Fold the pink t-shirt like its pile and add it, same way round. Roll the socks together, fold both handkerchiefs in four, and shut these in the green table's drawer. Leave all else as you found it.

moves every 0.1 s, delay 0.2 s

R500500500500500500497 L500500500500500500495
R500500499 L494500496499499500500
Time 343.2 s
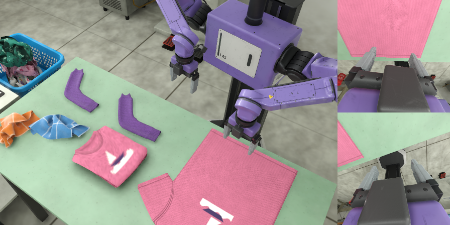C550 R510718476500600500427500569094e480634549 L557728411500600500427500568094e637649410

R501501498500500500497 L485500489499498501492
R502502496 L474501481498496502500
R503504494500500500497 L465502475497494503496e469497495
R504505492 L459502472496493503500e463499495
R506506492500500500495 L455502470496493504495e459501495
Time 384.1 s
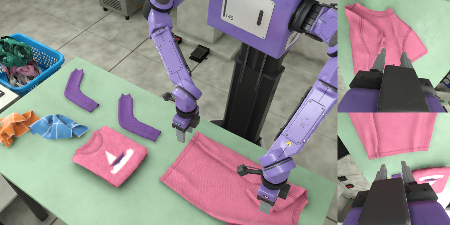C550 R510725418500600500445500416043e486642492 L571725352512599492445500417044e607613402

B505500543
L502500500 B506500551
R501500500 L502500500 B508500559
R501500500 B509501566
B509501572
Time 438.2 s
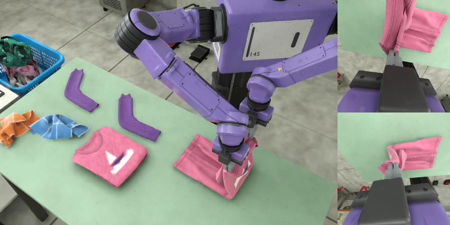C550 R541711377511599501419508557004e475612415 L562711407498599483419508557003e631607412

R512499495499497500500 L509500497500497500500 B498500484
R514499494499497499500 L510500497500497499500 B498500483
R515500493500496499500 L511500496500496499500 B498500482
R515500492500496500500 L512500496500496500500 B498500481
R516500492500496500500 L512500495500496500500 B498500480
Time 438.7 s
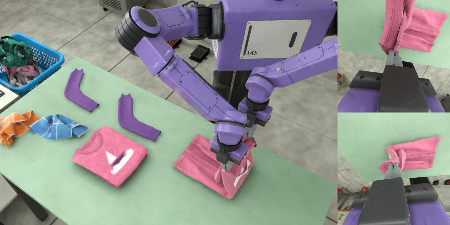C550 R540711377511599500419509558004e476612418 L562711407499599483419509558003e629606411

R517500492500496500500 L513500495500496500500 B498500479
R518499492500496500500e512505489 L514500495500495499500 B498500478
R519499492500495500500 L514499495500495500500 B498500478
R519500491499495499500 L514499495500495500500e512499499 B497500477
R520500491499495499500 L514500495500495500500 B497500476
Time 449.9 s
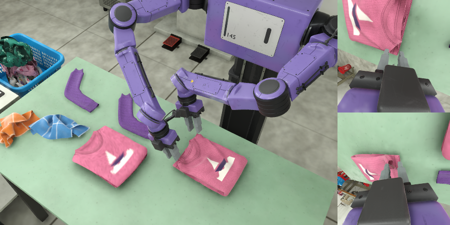C550 R499739406531594487422533552028e457644481 L520739436520593470422533552028e570660402

R493473502509500513504e510471487 L496473499508500513504e522492478
R495475502508500512500e511475488 L497475499507500511500e522495481
R496478501506500510500 L498478499506500509500
R498486501504500506500 L498486499
R499493500
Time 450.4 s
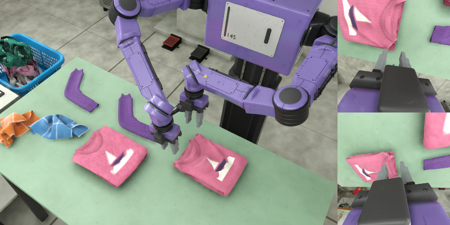C550 R496728407513599499418511556036e461632476 L518728436501598482417511555036e580657392

hold
L500500500500500500500
L500500500
R501500500500500500503 L502500499
R501500503500500501500 L510500493501500501500
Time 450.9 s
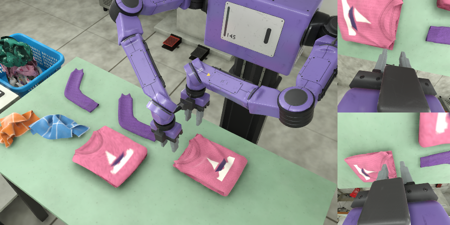C550 R495726407511599501417509556036e461631475 L518726436500599484417509556036e581656392

R501500507501500502500 L520500485501500501503e524500485
R503500511501500503500 L530500475502500501500e538501479
R505500514501500504503 L536500469503500501504e548501477
R507500516500500505500 L539500464504500501500e555500478
R508499517500500505500 L540500462504500501500e559499481
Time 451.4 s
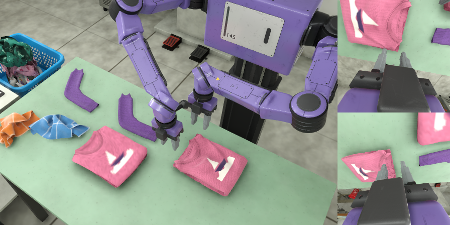C550 R496727411508600502417505556042e461629475 L527726428498599486417506556042e593657385

R509500519500500505500 L538500462504500501500e560499486
R509500519499500504503 L534500463505499501503e557499491
R512500518498500503500 L528500465505500500500e549500496
R515500517498500502500 L522501466505500500500
R524501514497500502500 L515502465506500501500
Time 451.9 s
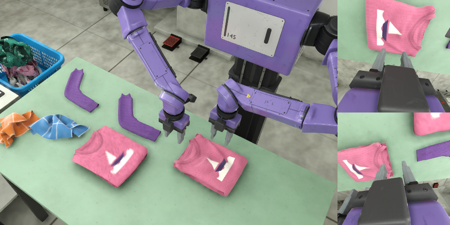C550 R500727419501600500417500556045e462624477 L543726411496600493417500556045e619656379

R534502512497500503503 L510503461507500501503
R545504508496500503500e521495477 L506505458508500501500
R553504504496500503500e528497471 L504506456508500501500
R558505499496500502500e534500467 L501507458508500501500
R558505496496500502500e541500465 L499507462507500501500
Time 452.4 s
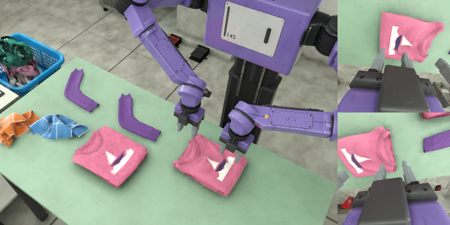C550 R516728423496600495417500556048e469621469 L547728394495600505417493556048e632656379

R555506492497500502500e542504467 L498508469505500501500
R550507489497500502503e540508471 L499509477503500501503
R546508484e538512475 L499509485
R542509481499499502500e539516477 L499510490500500500500
R540512478501499503500 L500512494
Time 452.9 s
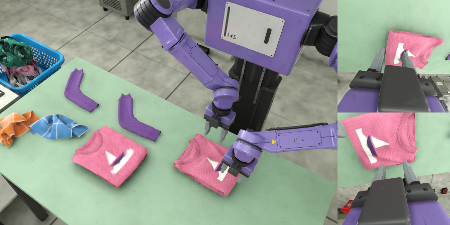C550 R540731419492599490417499556051e487623455 L547732381494599513418488555051e632658380

R540514477502500504500e544524480 L500513496
R539516477502500505500e539532484 L501513497
R538516479502500505500e534540488 L500513497
R531514482502500505500e528542492 L500512498
R525512485502500504500e525537496 L500510499
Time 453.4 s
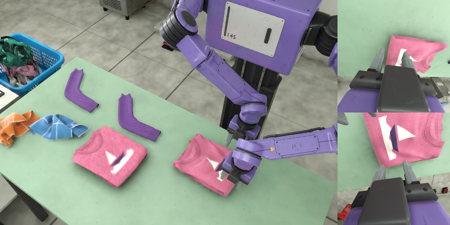C550 R558737409486599493417492556051e505635446 L547737378494599512418488555051e631660380

R514508490e516525498 L500506499
L500502499500500500500
hold
hold
hold
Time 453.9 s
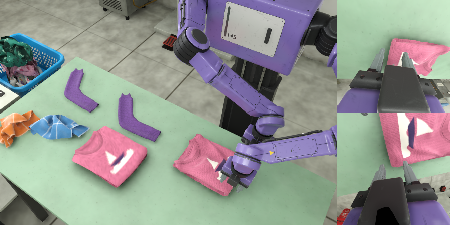C550 R565740405482598496418488556051e512645445 L547740378494599512418488555051e630661380

hold
hold
R500504501 L500505501
R500509501e499511501 L499510501
R499515501e497521502 L499515502
R499517500e497526503 L499517501
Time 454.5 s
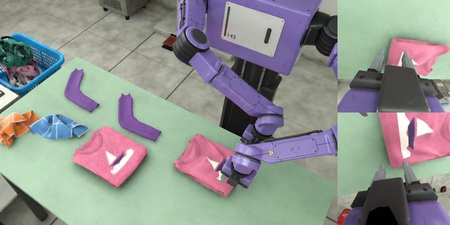C550 R565742405482598495418488555051e512646445 L547742378494599512418488555051e630662380

R499518500e497525504 L499518501
R500517501e499521504 L500517501
R499515501e498517504 L500514501
R499512501e498515504 L500512501
R500510500e499515504 L500510500
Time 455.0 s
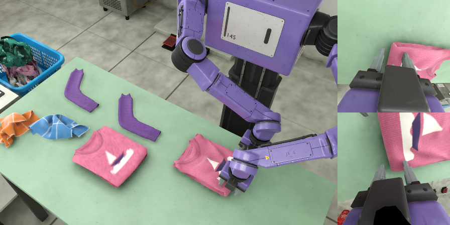C550 R565749405482598495418488556051e511657447 L547749378494599513418488555051e628665381

R500508500e499514504 L500509500
R500507500e500511503 L500507500
R500505500e499510503 L500506500
Re500507502
hold
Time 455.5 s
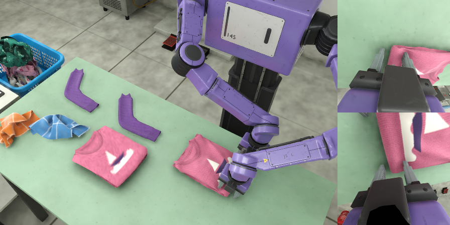C550 R564753405482598495418488556051e510662448 L547753378494599513418488555051e627667382

hold
hold
R499500501500500500492 L500501501500500500491
R499500501500500500484 L499501501500500500484
R498500501 L499501501
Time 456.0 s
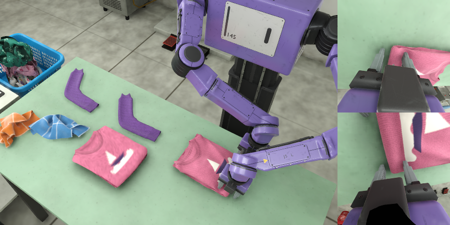C550 R565753405482598495418488556049e510663449 L547753379494599513418488555042e627667382

R498501501500500500490 L498501501500500499490
R498501501500500500490 L498501501500500499490
R497501502500500500494 L498502501500500500493
L498502501500500500500
R497501501500500500490 L498502502500500500490
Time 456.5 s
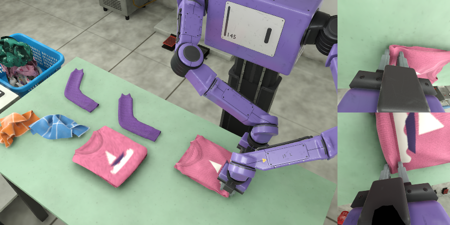C550 R564753406482598495418488555020e509663449 L546753379494599513418488555019e627667382

R498501501500500500490 L497502502500500500490
R498502501 Le498505501
R498502501
L499503501
R499502501
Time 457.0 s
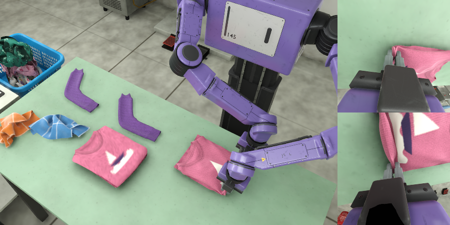C550 R563753406482598495418488555011e508663449 L545753380493599513418487555011e626668382

R499502501501500500496 L499503501500500499496
hold
L499504501
hold
L499504500
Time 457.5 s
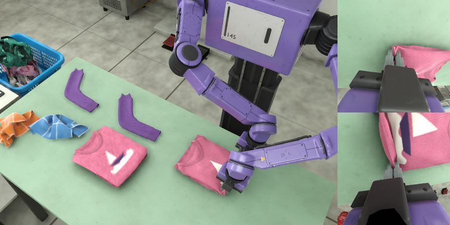C550 R562753407482598495418487555007e508663449 L545753380494599512418488555009e626668382

hold
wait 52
R499498501 L498499501
R498492502 L498494501
R497485502 L496487502
R496480503e489487499 L495481503
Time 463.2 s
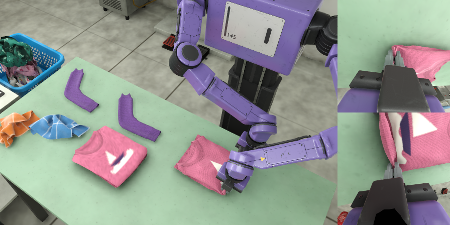C550 R562752407482598495418487555007e507662449 L545752380494599512418488555009e626667382

R495476504e486486500 L494475504
R494473505e485485500 L493472505
R492472505500500500500 L493471505
R492472505 L491471505e498491497
R490472506 L490472506
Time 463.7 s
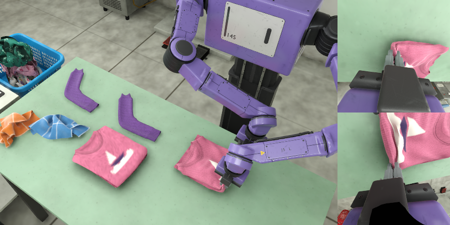C550 R560742408482598495418488555007e501655448 L542742382494599512418488555008e626662380

R489472508 L488472508
R485471511500500499500e477482506 L485471510
R482471513 L482470512499500499500e483488497
R479470514499500498500 L479469514499500498500e479489498
R477469514 L477469515499500498500
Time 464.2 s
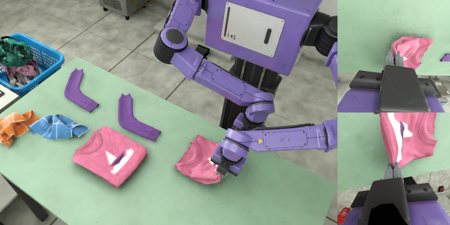C550 R555729412483598495417489555007e492646450 L537729385494599512418488555008e622657379

R477468515499500498500 L477468515499500498500
R479469515 L478469514499500498500
R480469514499500498500e475481517 L480469514499500498500
R481469512e476481518 L481469513499500498500
R482469512499500498500e478481519 L482468512498500498500
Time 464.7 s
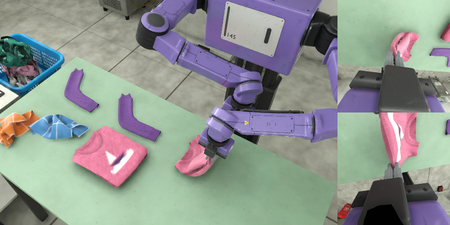C550 R545715418486599492417492555007e479636457 L527715391497599510417492555008e611650378

R482468512e479480520 L482467512
R482467512499500499500e480481521 L482466512499500498500
R482466512500500499500e479483523 L483466512499500498500
R483466511499500498500 L483466511
R484468511 L484468511499501498500e479481508
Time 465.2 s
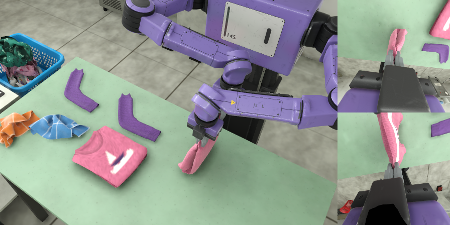C550 R537700424488599490417496556007e469627467 L519700397500600508417496555008e601641380

R486470510499500498500 L485470510499500498500e481483508
R487473509 L487473509e482485508
R489476507 L489476507499500499500
R491482506500501499500 L491481506499500499500
R495489504 L495488503
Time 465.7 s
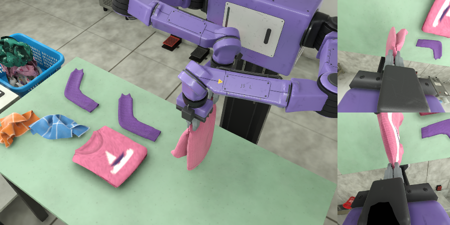C550 R530687428492599489417499555007e462621477 L512687402503600507417499556008e593633383

R498495502
L500499500
hold
hold
R500500500
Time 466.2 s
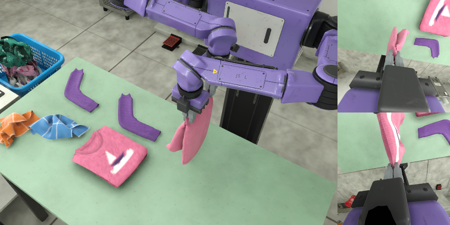C550 R528683430492599489417500556007e461619479 L511683403504600506417500555008e591630385

hold
hold
hold
hold
hold
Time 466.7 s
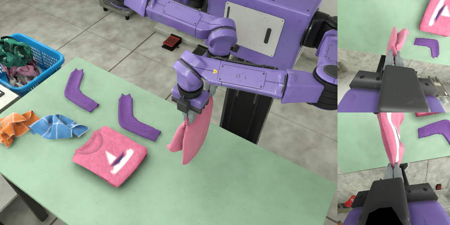C550 R528683430492599489417500556007e461619479 L510683403504600506417500555008e591630385

hold
hold
hold
hold
hold
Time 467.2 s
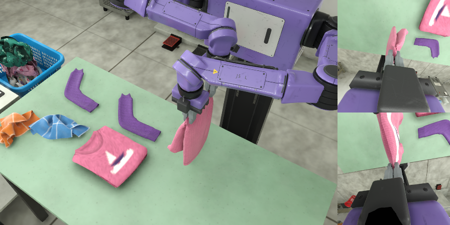C550 R528683430492599489417500556007e461619479 L511683403504600506417500555008e591630385

hold
hold
hold
hold
hold
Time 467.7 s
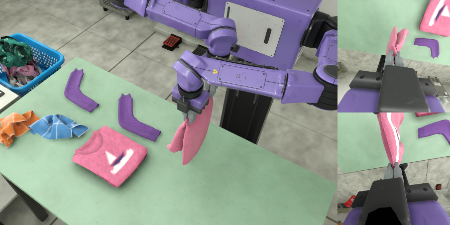C550 R528683430492599489417500556007e461619479 L511683403504600506417500555008e591630385

hold
B500500496
B501500486
B502500473
L498500501 B504500460
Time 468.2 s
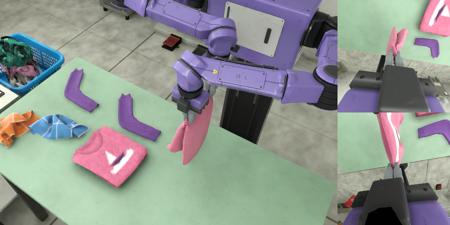C550 R528683430492599489418500557007e461619481 L510683403504600506417500556008e590630384

R498500501 B505500448
B505500438
L499500501500501500500 B505500430
B506500425
B507500422
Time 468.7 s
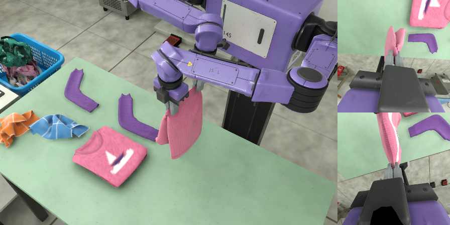C550 R515683438490599490429500570007e459619503 L493683415505600505428500570008e566630383

R500500501 L500500501 B507500422
B506500424
B506500429
B506500436
B505500445
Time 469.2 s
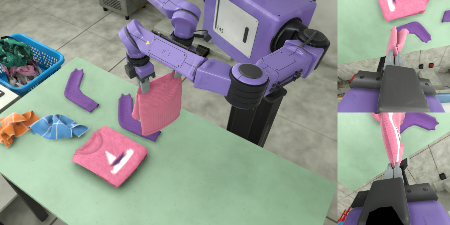C550 R499683456488599493451500587007e462619534 L471683441506600504451500587008e532631389

B503500456
L501499498 B502500469
R501499499 B502500483
R501499498 B504500495
L501500498500500500500 B513500502
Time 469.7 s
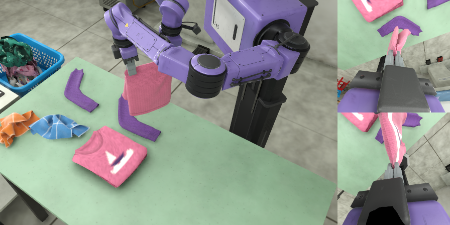C550 R492683469487599495466500594007e467619549 L462683458507600503466500594008e516630396

B528500506
B543500508
B553500509
B558500510
B558500510
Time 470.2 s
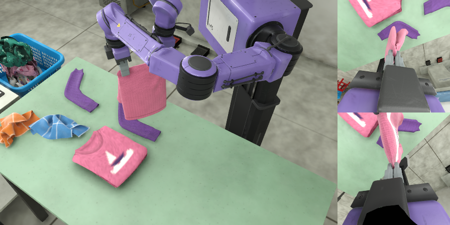C550 R481682463487599495465500594007e451619541 L451682452506600502465500594008e503630389

B552500509
B542500508
B528500506
hold
hold
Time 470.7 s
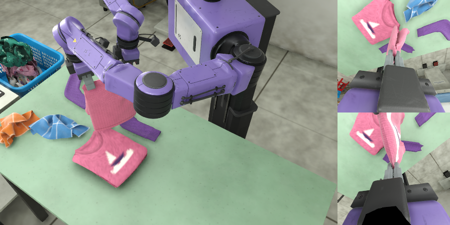C550 R455683450488599495462500592007e427619528 L426683438507600503462500592008e483630378

hold
hold
hold
hold
hold
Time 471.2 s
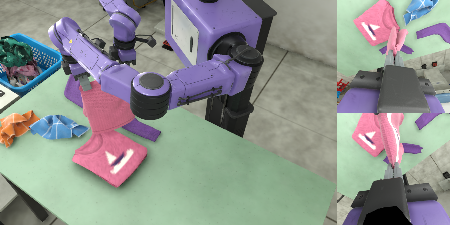C550 R456682450487599495462500592007e427619528 L426682438506600503462500592008e483630378

hold
hold
hold
hold
hold
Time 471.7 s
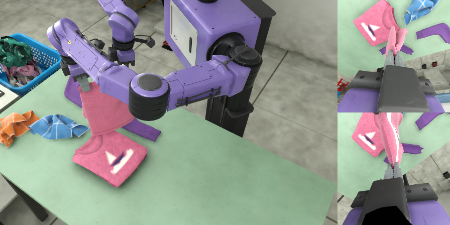C550 R455683450487599495462500592007e427619528 L426683437506600503462500592008e483630378

hold
hold
hold
hold
hold
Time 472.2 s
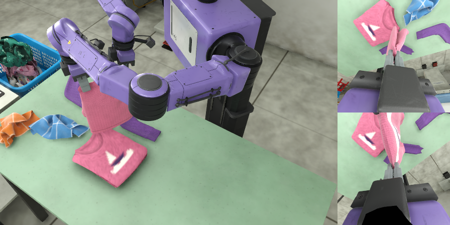C550 R455683450487599495462500592007e427619528 L426683437506600503462500592008e483630378

hold
hold
hold
hold
hold
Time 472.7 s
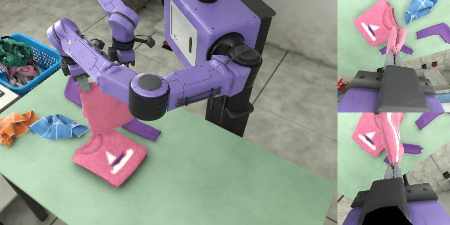C550 R455683450487599495462500592007e427619528 L426683437506600503462500592008e483630378

hold
hold
hold
R496500499500498500500 L498500498500498500500
R492500499500496500500 L495500495500496500500
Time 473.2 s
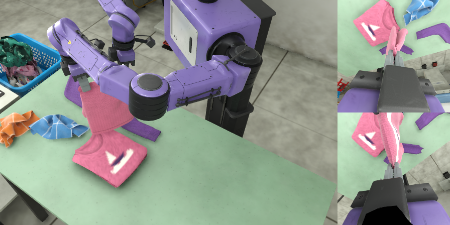C550 R455683450487599495462500592007e427619528 L426683437506600503462500592008e483630378

R487500498500493500500 L492500492500493500500
R484501497500492500500 L490501490500492500500
R481501497500490500500 L488501488500490500500
R479501497500489500500e497514507 L487501487500489500500
R478501496500488500500e496515509 L485500486500488500500
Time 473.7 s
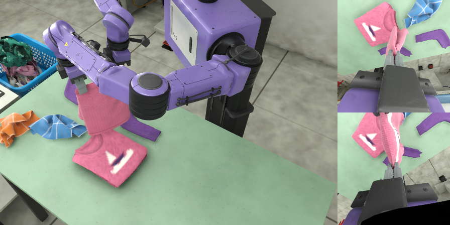C550 R449683449488599494452500588007e426622530 L422683434506600504452500588008e483630378

R476501496500488500500e497515506 L485501485500488500500
R475501496500487501500e498512505 L484501485500487500500
R475501496500487501500e498512506 L484501484500487500500
R475501495500487500500e498512505 L484501484500487500500
R475500495500487500500e498513504 L485501485499487501500
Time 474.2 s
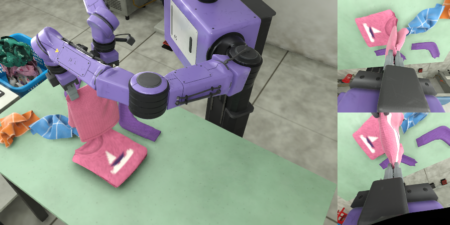C550 R439684447489599492436500577007e425628533 L415684427506600505436500577008e482630379

R476501496500487500500 L485501486499487501500
R478501496499488501500 L486501486500487500500
R480501497499489500500 L487500487500489500500
R482500497500490500500 L488500488500490500500e496504505
R485500497500492500500 L490500490500492501500
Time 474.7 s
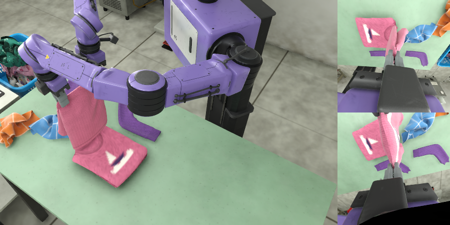C550 R428684445491599489422500563007e424633535 L408684421505600506422500563008e481630381

R488500498500493501500 L492501492500493500500
R492500499
R497500500
L500499500500499501500
hold
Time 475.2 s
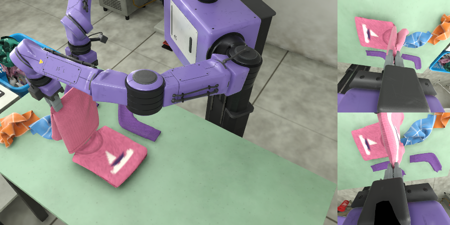C550 R423684444492599489417500556007e424634534 L405684418505600506417500556008e480631382

L500499499
hold
hold
R500500500
hold
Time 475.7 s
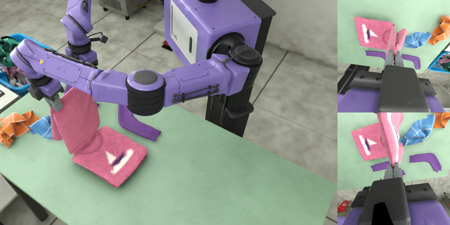C550 R423684444492599489417500556007e424634534 L405684417504600506417500555008e481631381

hold
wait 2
R501504500 L501504500
R502508499 L501508499
R503513498501499501500e499509497 L503513499500500501500
R504515497 L504515498501500501500
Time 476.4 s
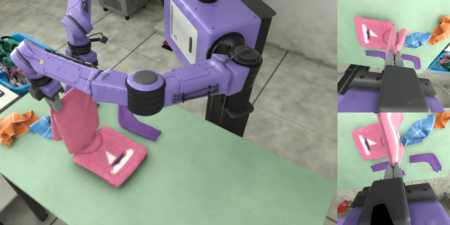C550 R423686444492599489417500556007e424635534 L405685417504600506417500555008e481631381

R505516497501500502500 L505517497501500502500
R506516496501500502500 L506517495502500502500
R509515494502500503500 L509515493502499503500
R513514492503500503500 L514514491502499503500e516510476
R519513488503500504500e500501478 L520513488503500504500
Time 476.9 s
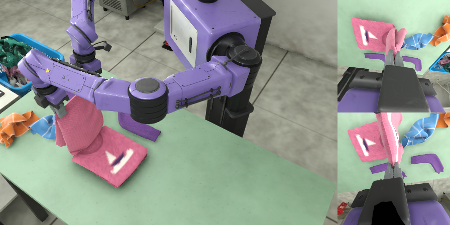C550 R425693443489599490417496555007e423638531 L407693416501600508417496555008e483634376

R524512484503500505500e501500473 L524513485503500505500
R527513482503500505500e502501469 L526513482503500505500
R528514482503500505500e503501468 L527514482503500505500
R527516483503500505500 L526515483503500504500
R526519484503499505500 L526518484503500504500
